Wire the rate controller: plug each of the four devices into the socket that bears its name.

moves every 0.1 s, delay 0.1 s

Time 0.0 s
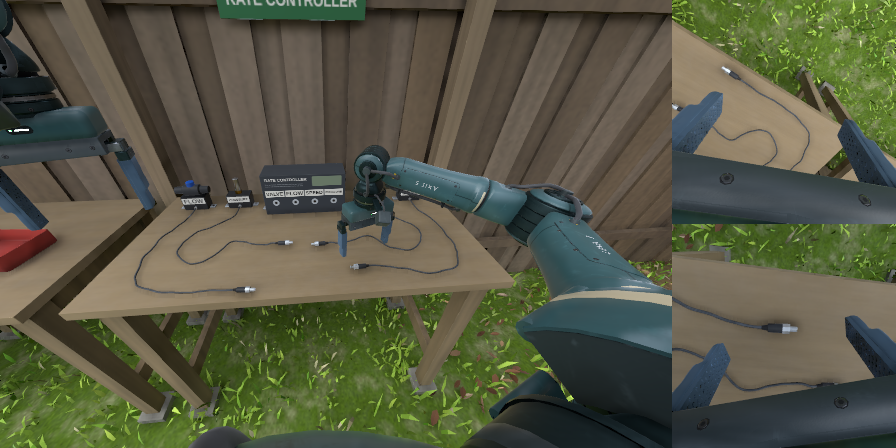C536 R517596359500600500409500458110e584553327 L416545317500600500409499458110e391503248 E475535

hold
B502498496
B506494485
B512489471
B519484457
B524479445
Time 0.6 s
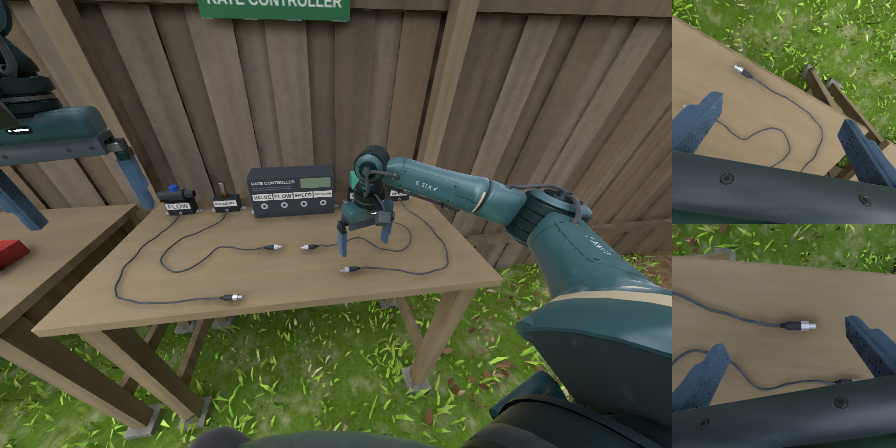C536 R517596359500600500409500458110e582553327 L416545318500600500409500458110e390503246 E475535

B527474436
B529472429
B530471427
B529471427
B528472431
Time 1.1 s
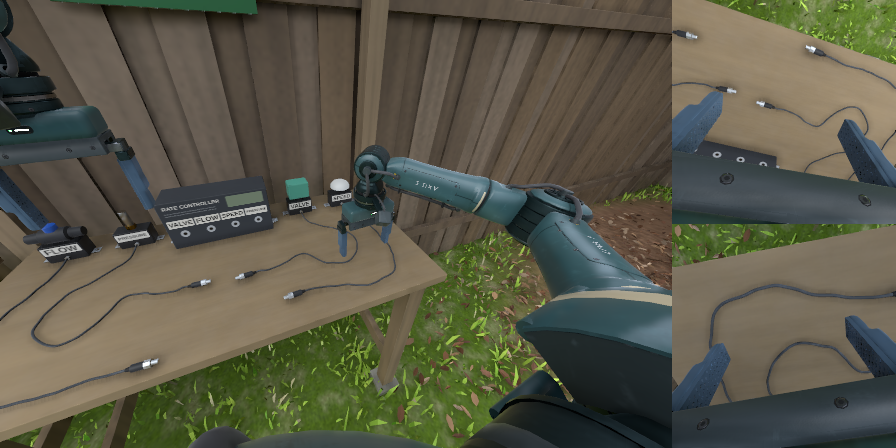C536 R517596359500600500409500458110e581553327 L416545317500600499409499459110e389503243 E475535

B525476438
B522480448
B517484459
B511489472
B505495487
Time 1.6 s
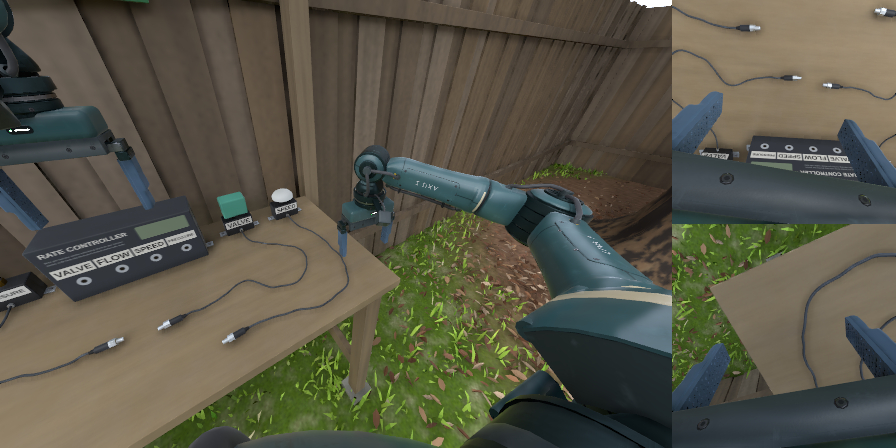C536 R517596359500600500409500458110e583553326 L416545317500600499409499458110e390503246 E475535

hold
hold
hold
hold
hold
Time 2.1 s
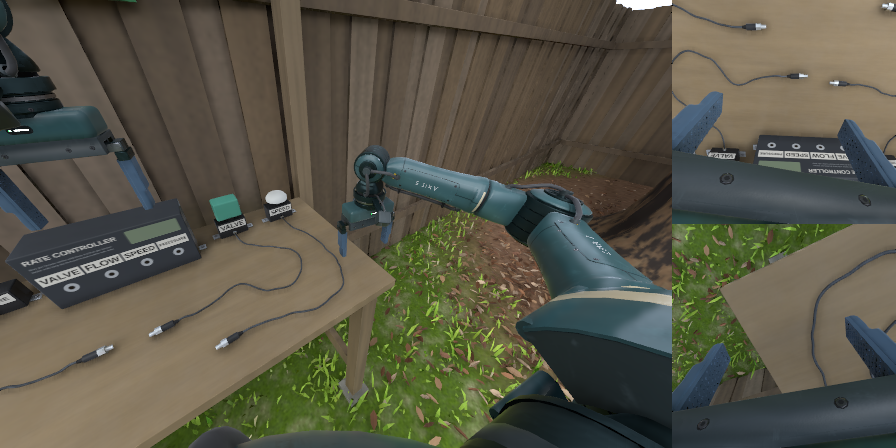C536 R517596359500600500409500458110e584553327 L416545317500600500409499458110e390503248 E475535

E512501
E538502
E571504
E604506
E628508
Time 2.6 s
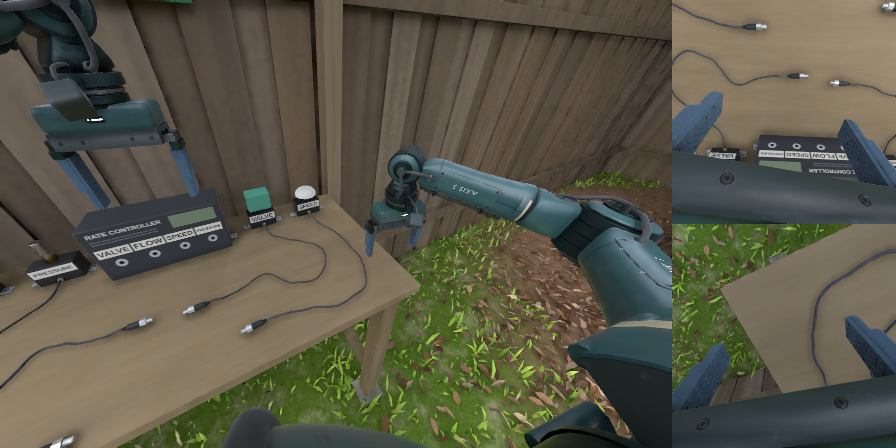C536 R540596354500600500403500475110e600553310 L433545331500600500403499476110e396503268 E485536

E640509
E639509
E624508
E598506
E562504
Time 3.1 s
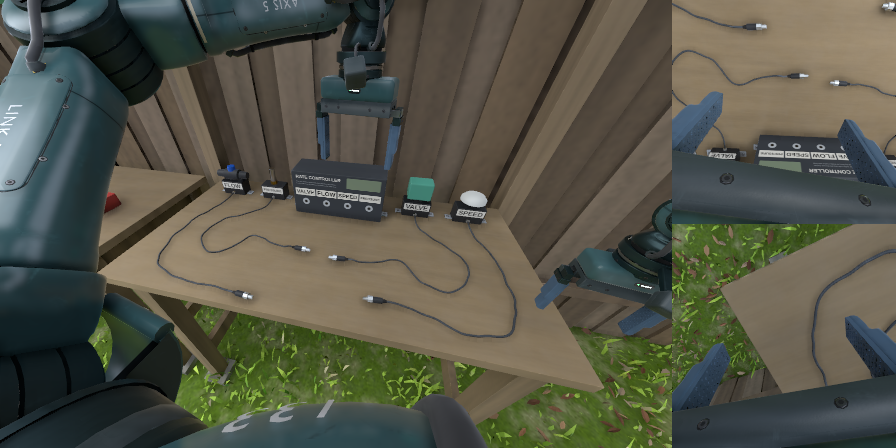C539 R611595298500600500410500544110e628552225 L515544350499600500410499545110e445502326 E526539

hold
hold
hold
hold
hold
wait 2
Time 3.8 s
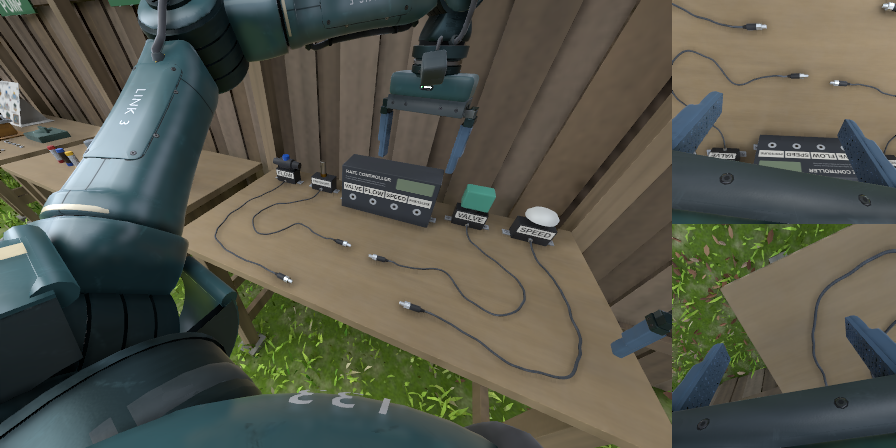C540 R620595279500600500418500557110e625552205 L533544346499600500419499558110e461501333 E535539

hold
L503502497498499498500
L506503494495498496500
L510505491493498493500e498504503
L514505487490496491500e495504503
L517504483487494489500e494506504
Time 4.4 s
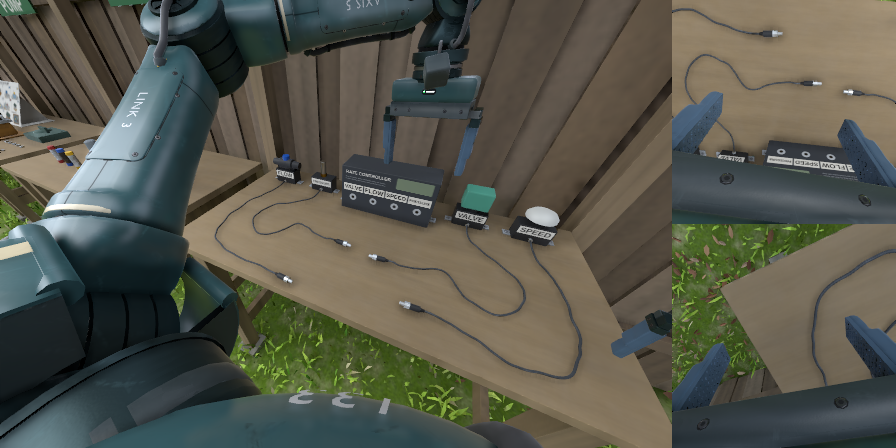C540 R620595279500600500418500557110e625552205 L537546343507599492417510555110e460503334 E535539

L520503480484493487500e493508505
L523500477481491485500e492510505
L525495477477488484500e491512506
L527489478474486483500e490513507
L529482480471483483500e489514507
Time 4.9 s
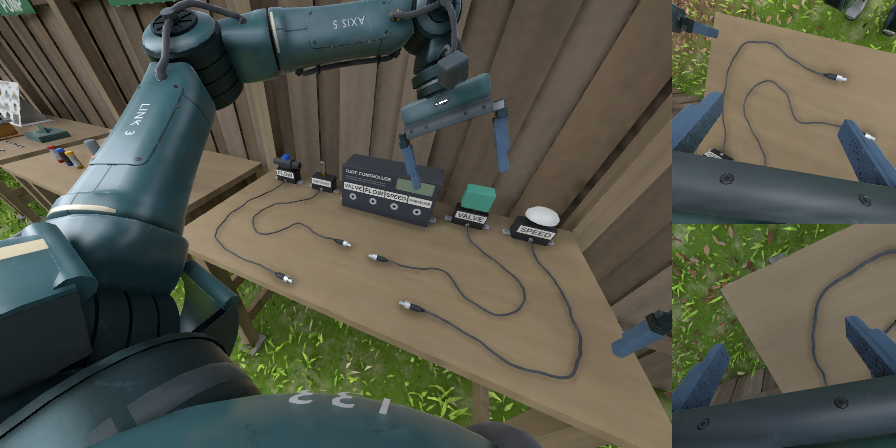C540 R620595279500600500418500557110e625552205 L549545331536586463417548530110e457507337 E535539

L529476485467480483500e488515507
L527471493464477484500e486516506
L525467504461475486500e485518506
L522465517458472488500e485519506
L518466530455470490500e483519505
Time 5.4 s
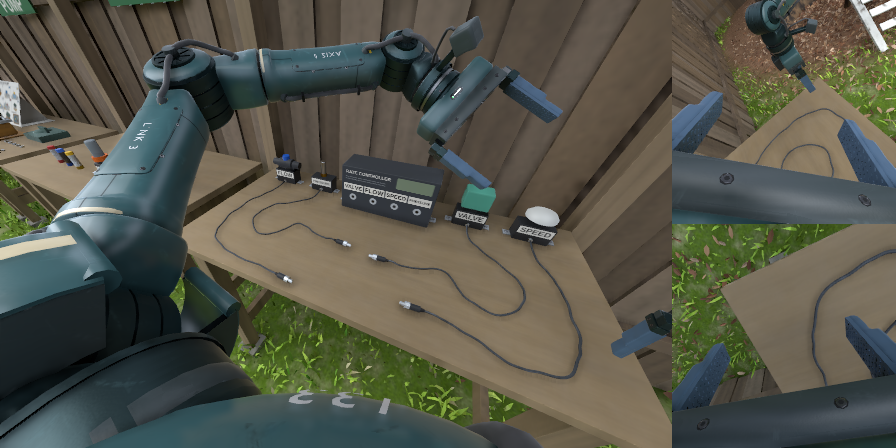C540 R620595279500600500418500557110e625552205 L564531328575538446437565458110e450515340 E535539

L512472543453469492500e482517503
L505482556451469494500e482518502
L498496565449468497500e482519502
L490511570448467500500e481519501
L482528570447468502500e482519500
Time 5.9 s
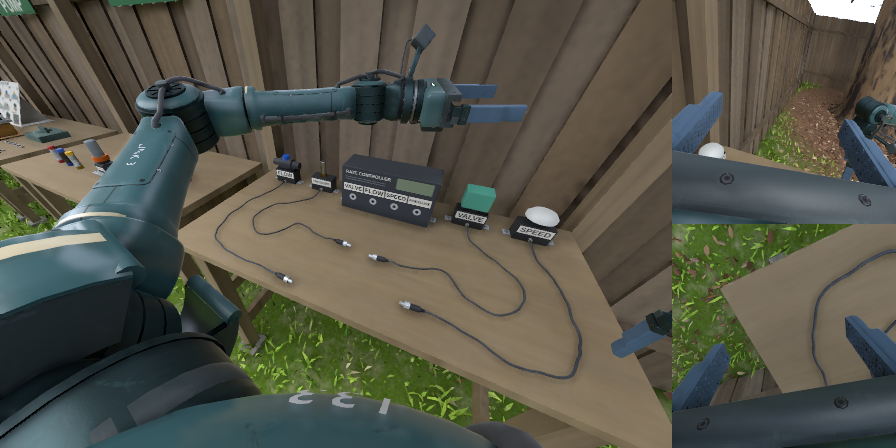C540 R620595279500600500418500557110e625552205 L566523359600496495494488401110e439527342 E535539

L474545566447468504500
L467559557447469506500e481516497
L461569544448470508500e480516496
L456578529449472510500e483515496
L452584517450473511500e483512495
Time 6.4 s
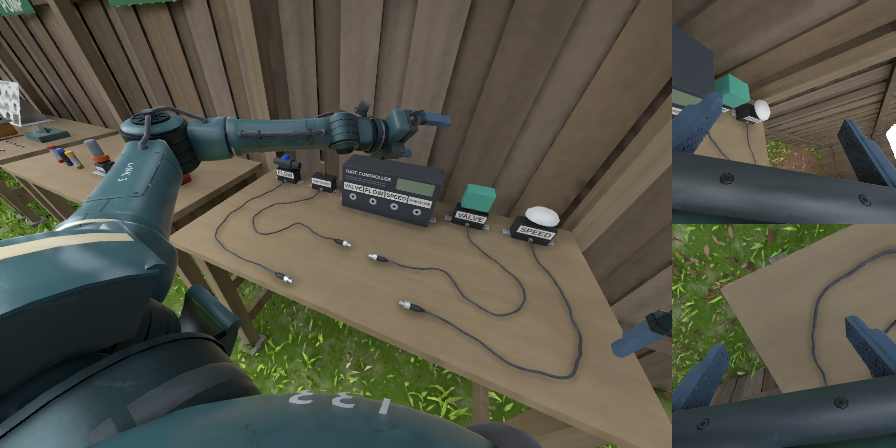C540 R620595279500600500418500557110e625552205 L550551385588524540541420456110e431534341 E535539

L448588508450473512500e485511495
L446585500452474512500
L446572492456475509500
L449552489460475505500
L454535487463475502500
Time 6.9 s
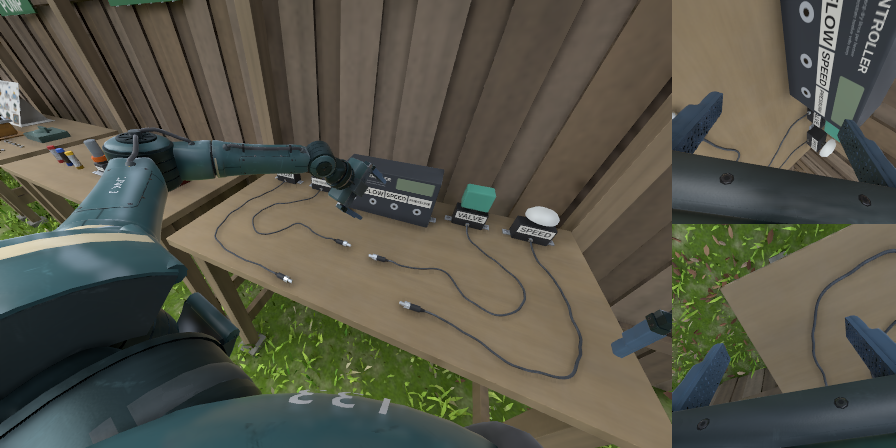C540 R620595279500600500418500557110e625552205 L521593385559574533554434552110e422540338 E535539

L460525486467477500500
L465520484471480500500
L471515484474483500500
L476511484477486500500
L481507486481488500500
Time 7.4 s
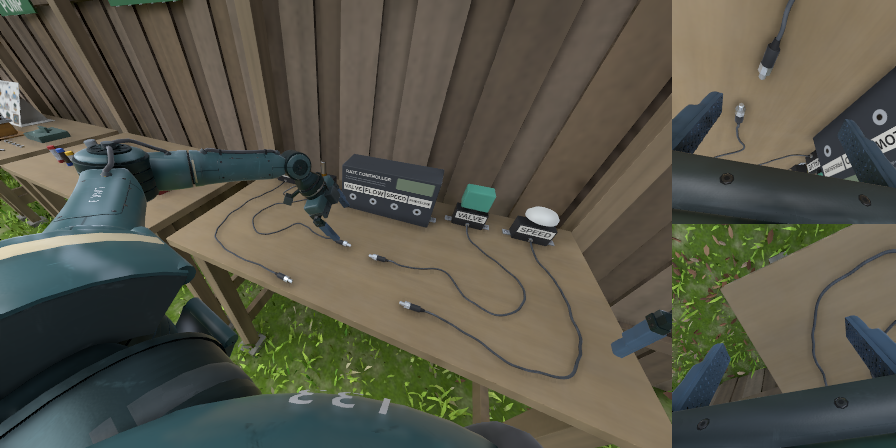C540 R620595279500600500418500557110e626552205 L502605377550586508525477594110e414543333 E535539

L485505488485490500500
L489503491489493500500
L493502494492496500500
L496501497496498500500
hold
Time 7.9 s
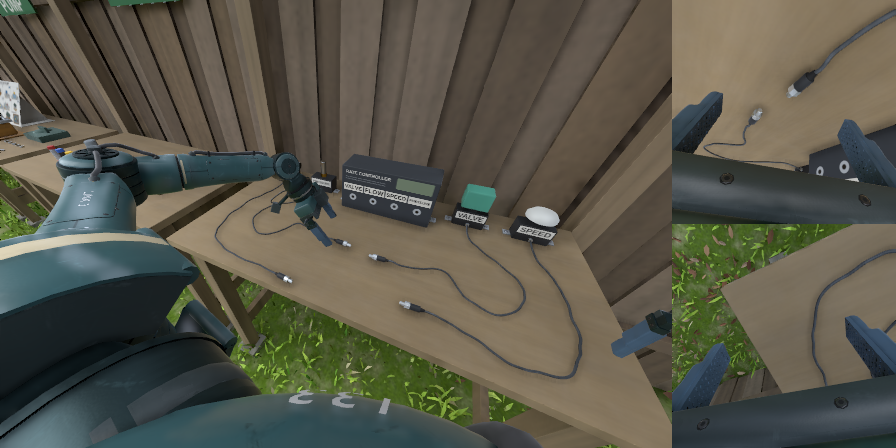C540 R620595279500600500418500557110e625552205 L495607372550586495510500599110e410544331 E535539

L500500500500500500500
hold
L500500500
L500500500500500500460
L502502502500501500460
L504504504500503500460
L506507506500506500460
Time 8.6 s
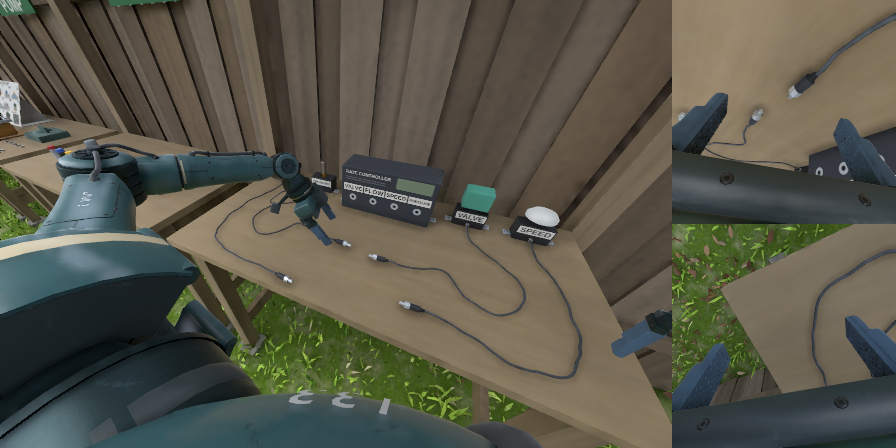C539 R620595279500600500418500557110e626552205 L496607372550586495511500599096e410544331 E535539

L508510507500509500460
L509512508500512500461
L510513508500513500500
L509515507501514500500
L506517505501513500500
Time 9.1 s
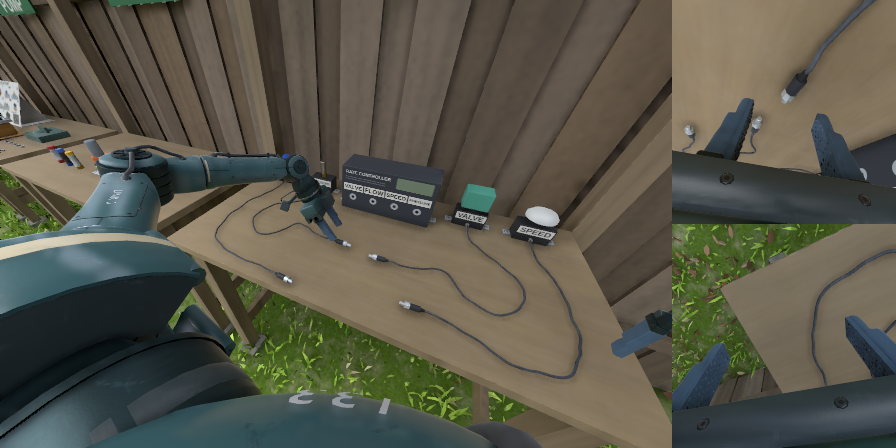C540 R620595279500600500418500557110e625552205 L500613376548586486528500596051e419546336 E535539

L504518503500512500500
L502518501500510501500
L502518500
L501515500
L500510499500500500500
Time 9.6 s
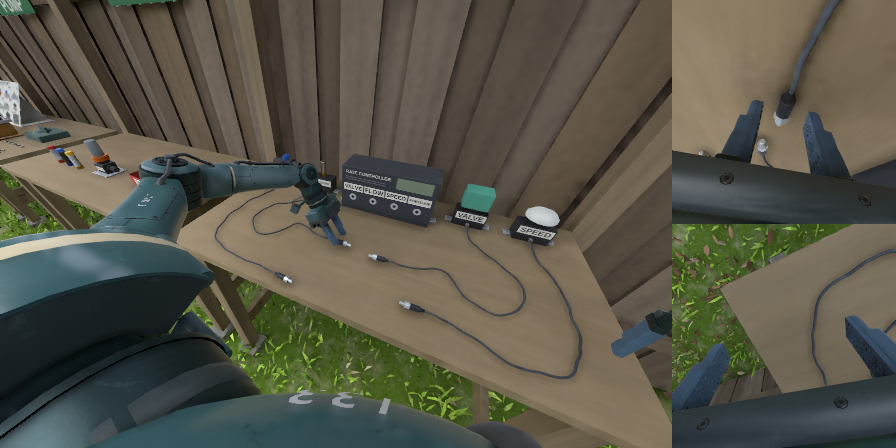C540 R620595279500600500418500557110e625552205 L502622378544587477546500589039e428551340 E535539

L500504500
hold
hold
L500501500500500500460
hold
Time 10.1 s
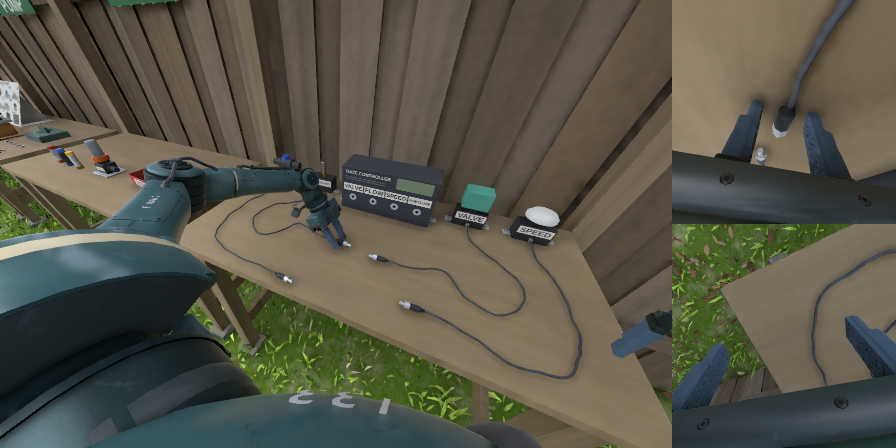C539 R620595279500600500418500557110e625552205 L502625377544587477546500589038e428552340 E535539

hold
hold
hold
hold
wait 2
L503494500
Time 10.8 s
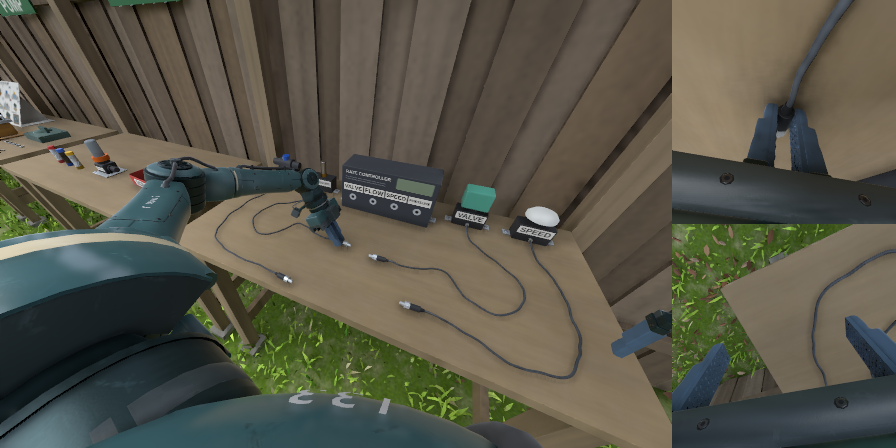C539 R620595279500600500418500557110e625552205 L502625377544587477546500589013e428552340 E535539

L506487499500499500500
L512476499500492500500
L518470500500485500500
L525470500500479499500
L530475499500475499500
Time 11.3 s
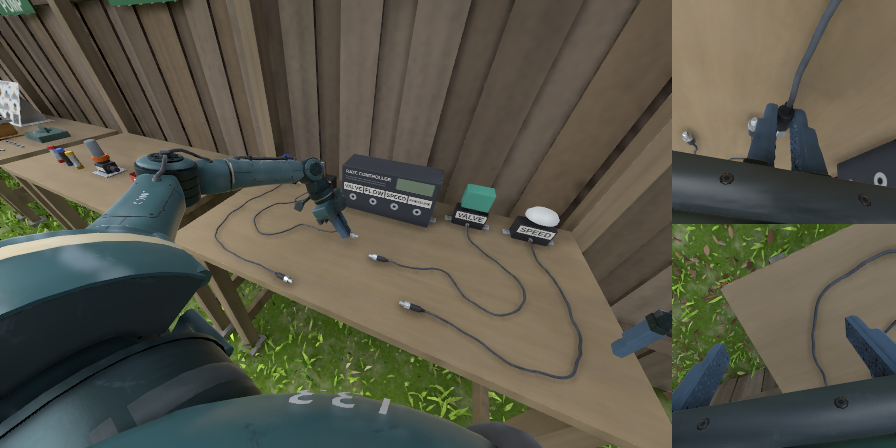C539 R620595279500600500418500557110e626552205 L508614377547587484532500595013e427549340 E535539

L534482498500473500500e506487503
L535489498499472500500e514487506
L535495499499472500500
L533499499499472500500
L532500499500472499500
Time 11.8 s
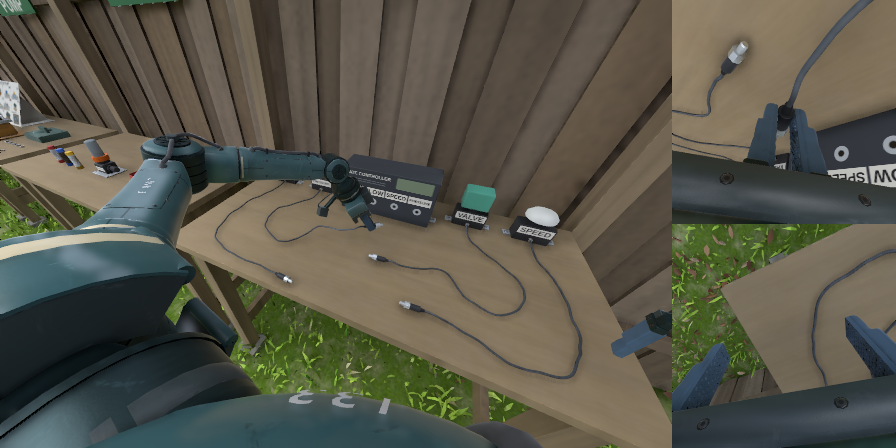C540 R620595279500600500418500557110e625552205 L526608377549587509483500598013e432543342 E535539

L532500499500472499500
L532500498499472500500
L532500498499472500500
L534501501499471500500e548497503
L535504505499471500500e553499500
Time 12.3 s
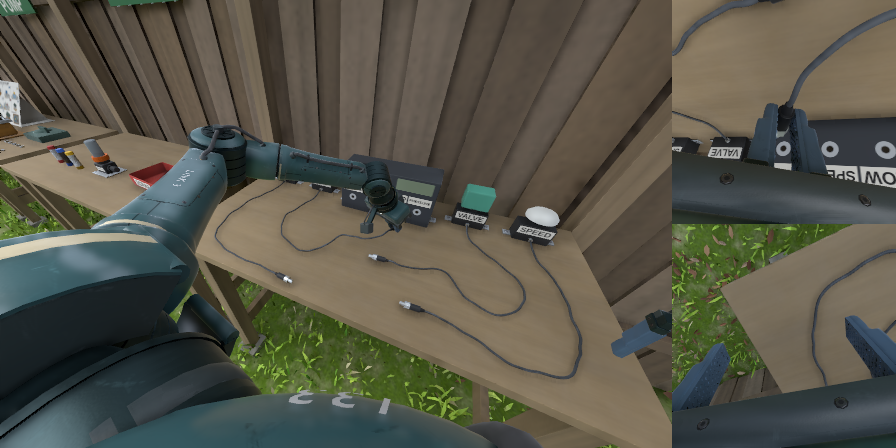C540 R620595279500600500418500557110e626552205 L546608376536587534432500573013e455540345 E535539

Re500501500 L534508515499472500500e555504496
L531512524500475499500
L522513525500483499500
L513510521500492500500
L505506514
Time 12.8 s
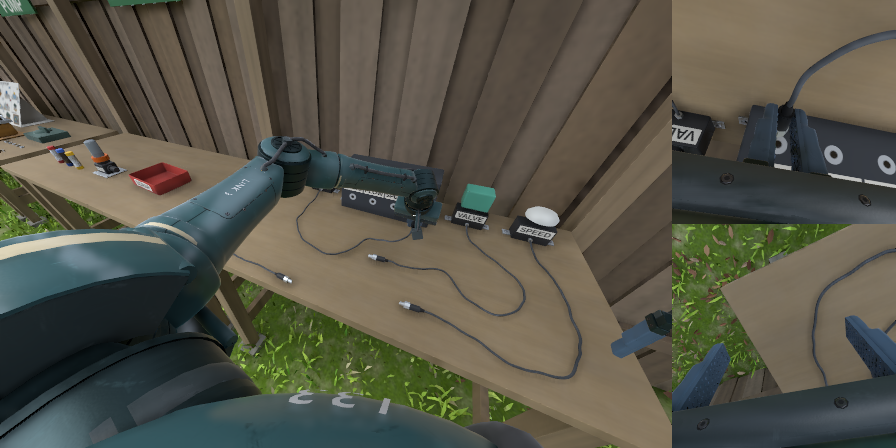C540 R620595279500600500418500557110e625552205 L560613387522587544410500544013e479545341 E535539

L503503508
hold
hold
hold
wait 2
L499500500
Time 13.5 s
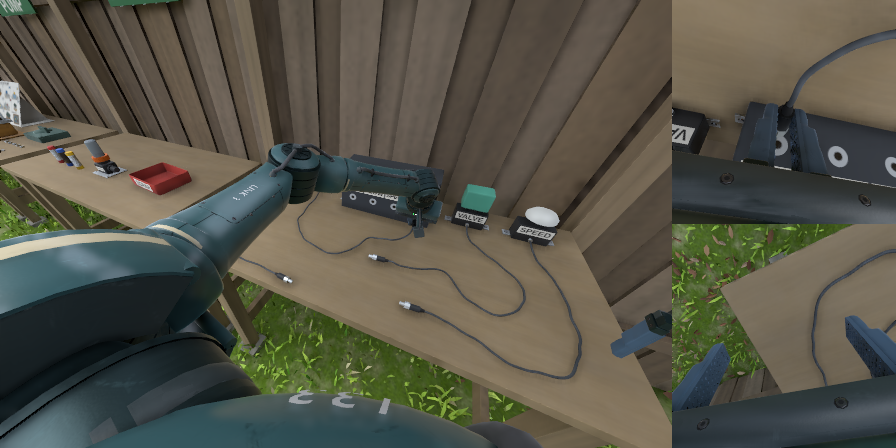C540 R620595279500600500418500557110e625552205 L560614389522587544410500544013e480546341 E535539

hold
hold
hold
L500499503500499500500
L501498505
L502498506
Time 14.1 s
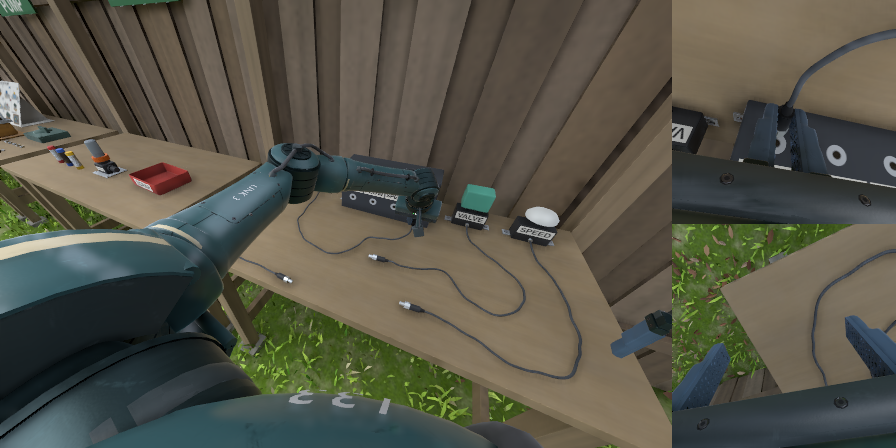C540 R620595279500600500418500557110e625552205 L560614390521587545410500543013e480546341 E535539

L502498506
L502499506
L502499506500499500500
L502499506
L503499505
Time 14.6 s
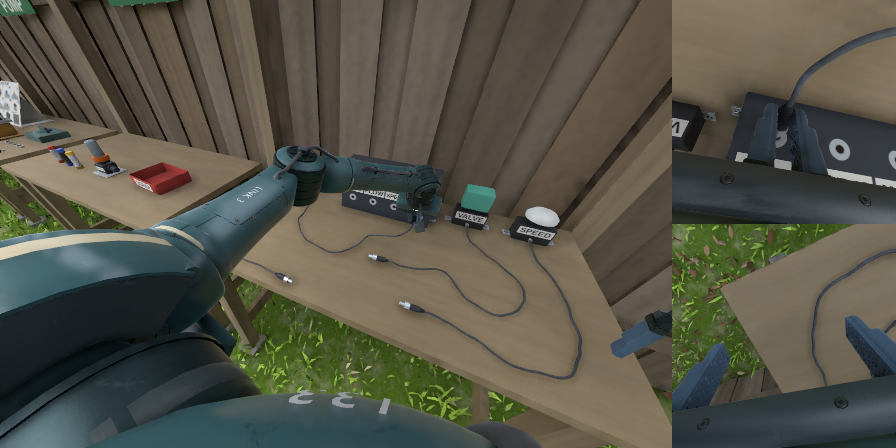C540 R620595279500600500418500557110e625552205 L561613393521587545410500543013e483547340 E535539

L503500506
L503500507501500499500
L504500509502500499500
L505500511503500499500
L505499512503500499500
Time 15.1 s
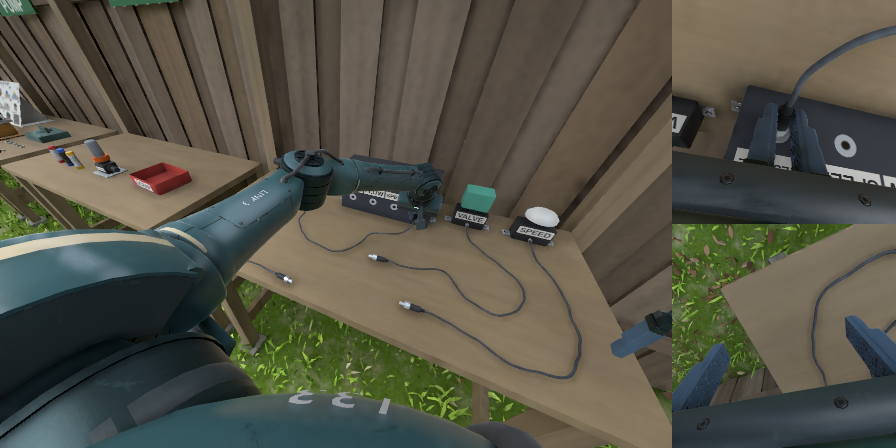C539 R620595279500600500418500557110e626552205 L563613396521587545410500543013e486548339 E535539

L505499514503500498500
L504499511
L504499509
L502499506501500499500
L500499502500500499500
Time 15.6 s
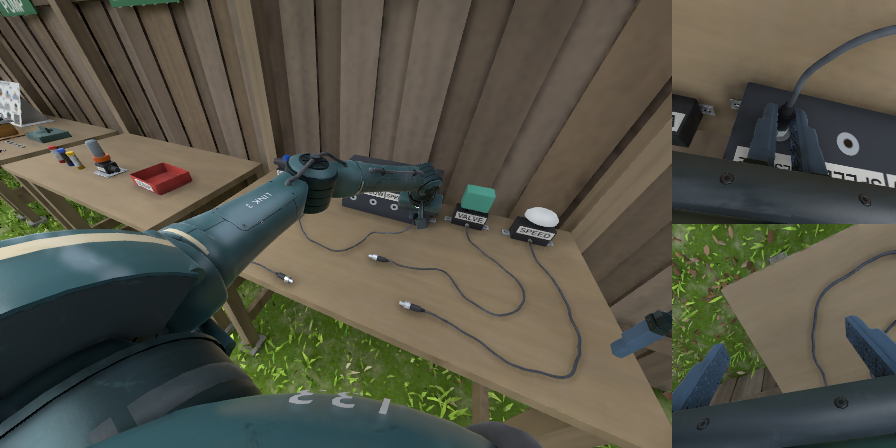C539 R620595279500600500418500557110e626552205 L564613397521587545410499543013e488549338 E535539

L499500500500500499500
L499500498
L499500498500500500500
hold
hold
L500499500500500500500
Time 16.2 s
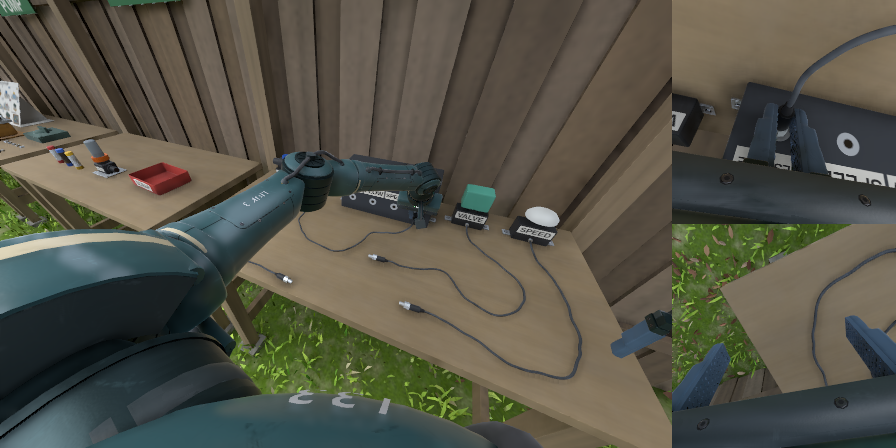C540 R620595279500600500418500557110e625552204 L563613396522587545410500543013e486549338 E535539

hold
hold
hold
L499500499500500500511
hold
hold
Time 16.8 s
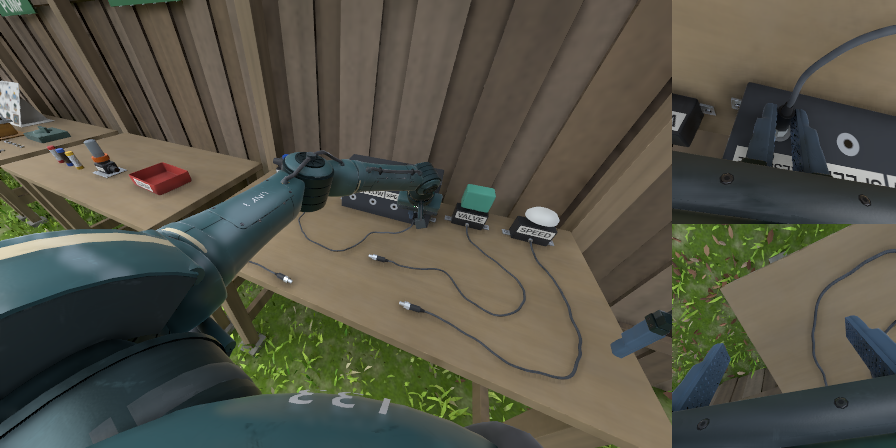C540 R620595279500600500418500557110e625552205 L563613396522587545410500543019e486549338 E535539

hold
L499498499
L497493495
L495487492500498500500
L492482487499494501500
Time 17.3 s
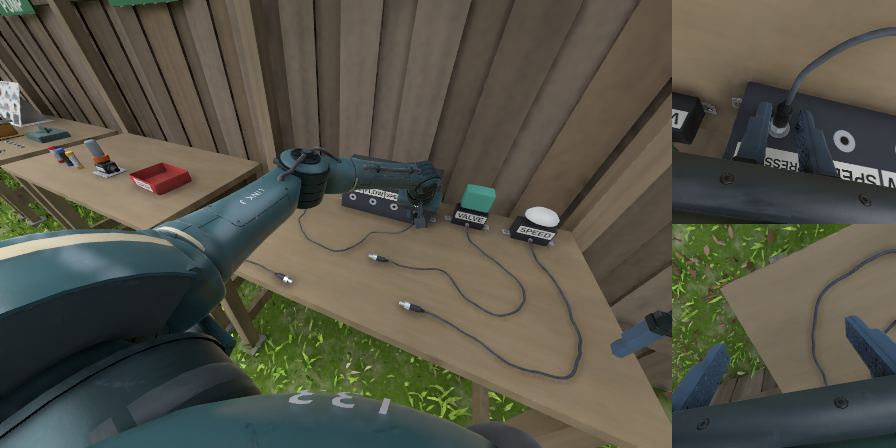C540 R620595279500600500418500557110e625552205 L562611395522587545410500543024e485548339 E535539

L490479484499488501516
L488481482500481500500
L485486482500475500500
L484491482500473500500e503488498
L484494481499473500500
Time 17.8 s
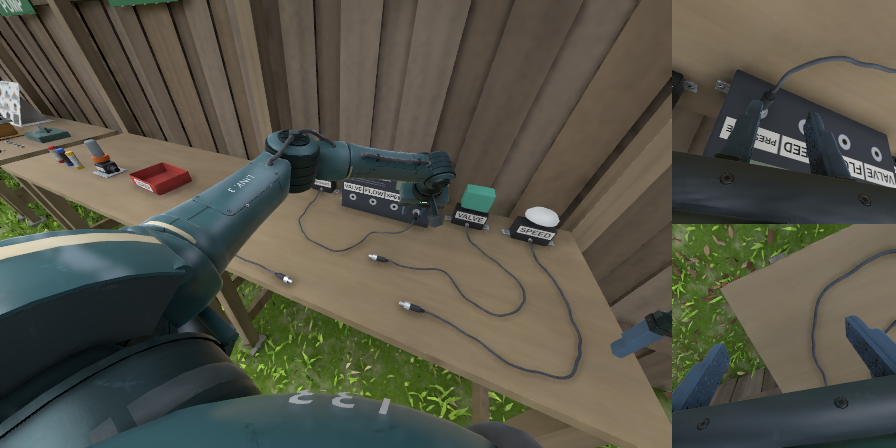C540 R620595279500600500418500557110e625552205 L556602386506587550401500512040e481541341 E535539

L484497482499474500500
L485500482500474500500
L485502482500473500500
L485503481499473500500
L485505482499473501500e509502496
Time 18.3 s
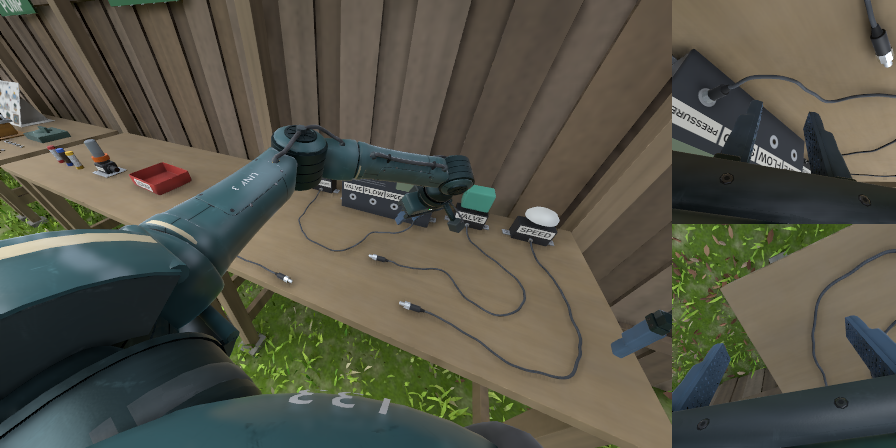C539 R620595279500600500418500557110e625552205 L547601376482587547407501463040e484539340 E535539

L485507482500473501500e508502496
L486509482500474500500
L486511482499474500500
L486513481499474500500
L487514482500475500500
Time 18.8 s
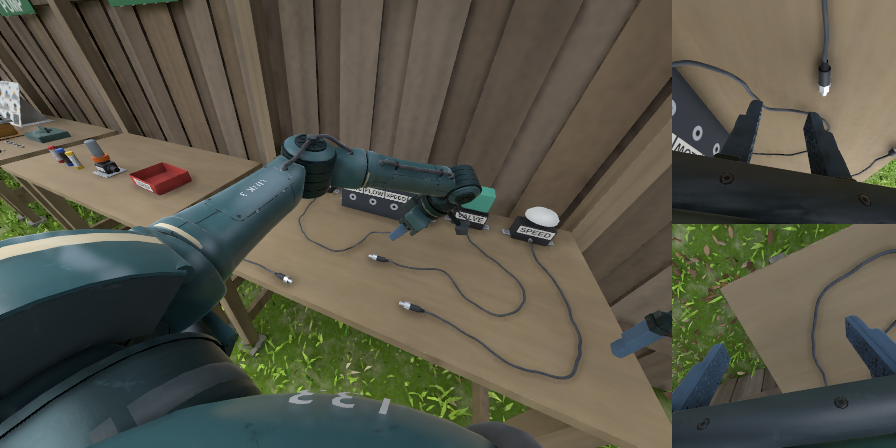C540 R620595279500600500418500557110e625552205 L539605367462587532436500423040e488542338 E535539

L488514484500478500500
L490513487500482501500
L493511490500488501500
L497507493500493500500
hold
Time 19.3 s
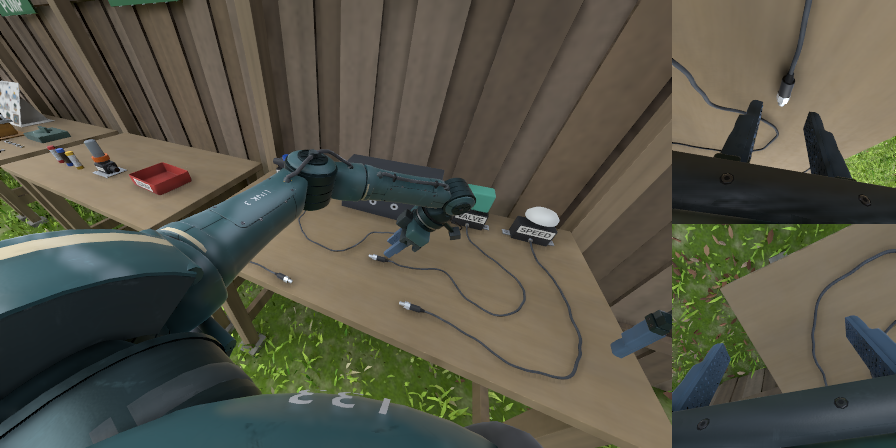C540 R620595279500600500418500557110e625552205 L534612359453586518465500406040e488548338 E535539

hold
hold
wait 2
L501500501
hold
hold
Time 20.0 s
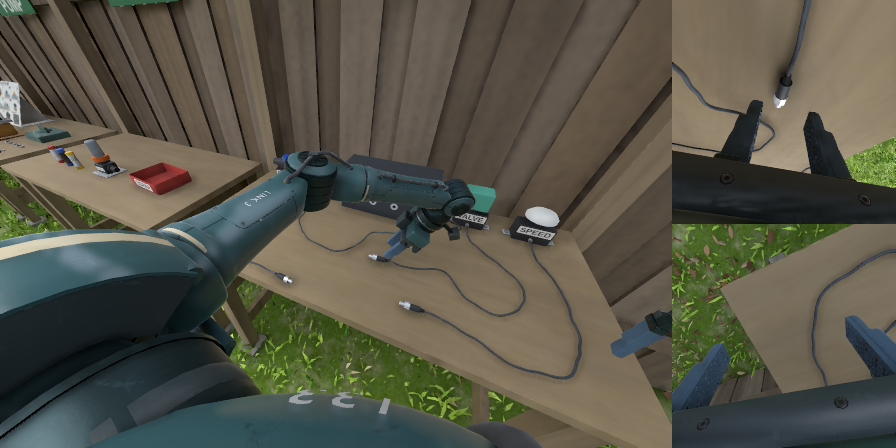C540 R620595279500600500418500557110e625552205 L534612359453586518465500406040e488548338 E535539

hold
L498504501
L495509503
L492516504500501500500e495504502
L492522505500502500500e495506501
L494522503
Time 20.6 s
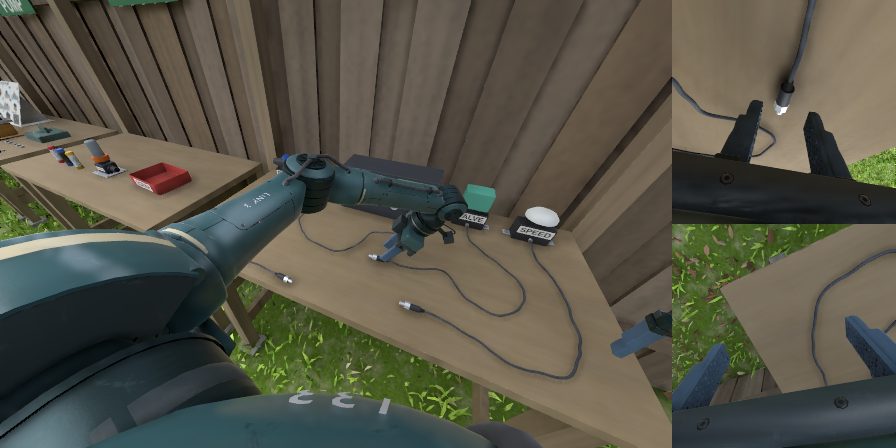C540 R620595279500600500418500557110e625552205 L532617360453586518464500407040e487549338 E535539

L497519502
L499512501
L500506500
hold
hold
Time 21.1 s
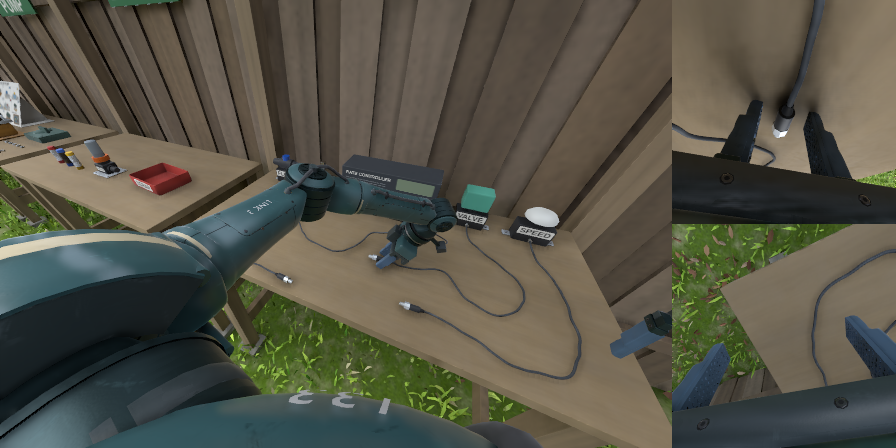C539 R620595279500600500418500557110e625552205 L531625361453586519464500407040e486554338 E535539

L500500500500500500460
hold
hold
hold
hold
hold
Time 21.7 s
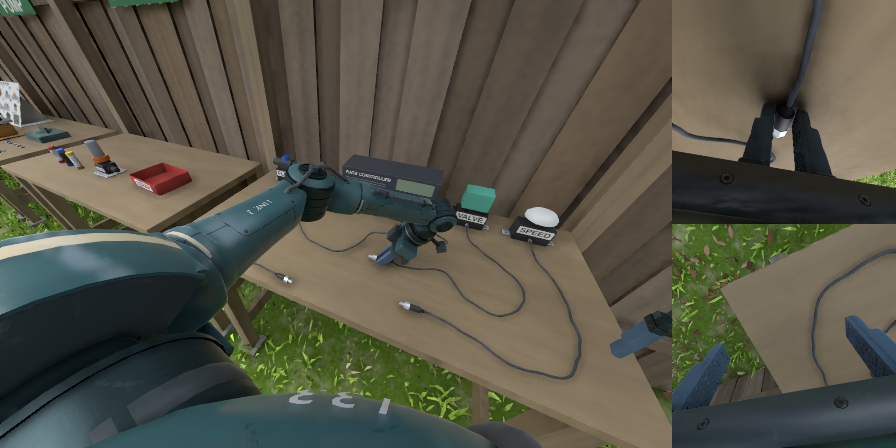C539 R620595279500600500418500557110e625552205 L531625361453586519464500407014e486554338 E535539

hold
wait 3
L498493502
L496485504500502500500
L494476508500508500500
L491471513500516500500
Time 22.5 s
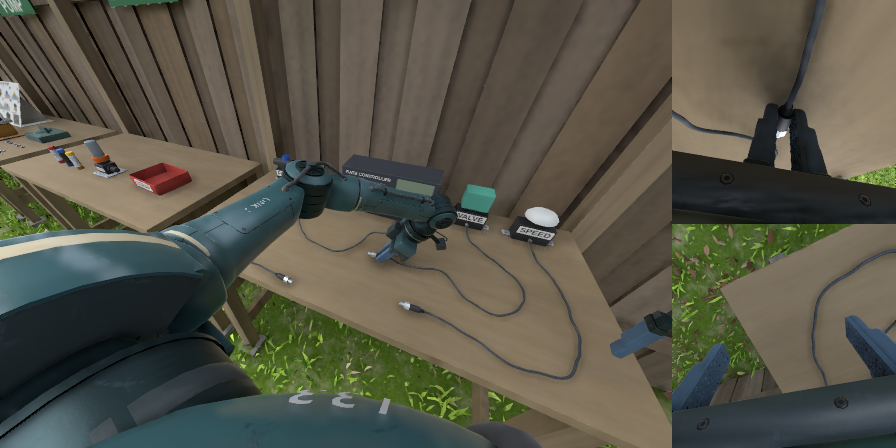C540 R620595279500600500418500557110e625552205 L529621362454586520461500408013e483550340 E535539

L487470519500522500500
L484474523500526500500e467477511
L482481526500528500500e463479508
L481488527500528500500
L481494527500528500500
